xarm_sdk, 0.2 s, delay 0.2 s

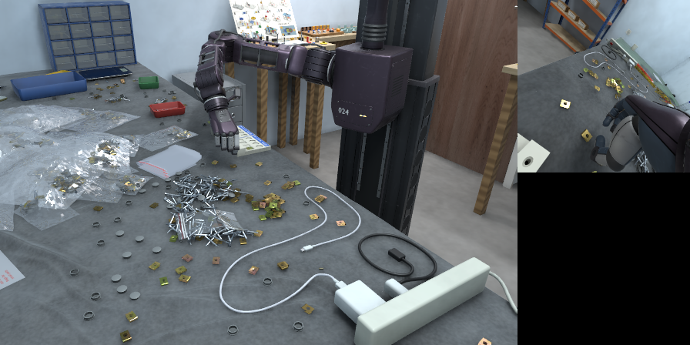R 444 -183 42, -1 0 -100, 39 92 0, 9, tips 14 24 90, 15 54 92, 5 37 62, -8 34 55, -17 33 50. Base. Camera 1184 551 512, -68 -58 -45, -65 76 1
arm.set_servo_cartesian([443.7, -182.7, 41.5, -179.9, -0.5, 157.0])
arm.set_gripper_position(93)
arm.move_thumb(14.4, 24.2, 90.0)
arm.move_index(14.5, 54.5, 91.7)
arm.move_middle(5.3, 36.8, 62.1)
arm.move_ring(-8.0, 33.9, 55.5)
arm.move_little(-17.5, 33.1, 49.8)
base.move(0.0, 0.0, 0.0)

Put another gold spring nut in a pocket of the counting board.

arm.set_servo_cartesian([447.2, -182.1, 38.1, -179.7, -0.2, 156.6])
arm.set_gripper_position(95)
arm.move_thumb(14.5, 23.4, 90.2)
arm.move_index(14.3, 54.3, 91.6)
arm.move_middle(5.3, 36.9, 62.3)
arm.move_ring(-8.1, 34.0, 55.0)
arm.move_little(-17.3, 33.1, 49.9)
base.move(0.1, 0.0, 0.0)
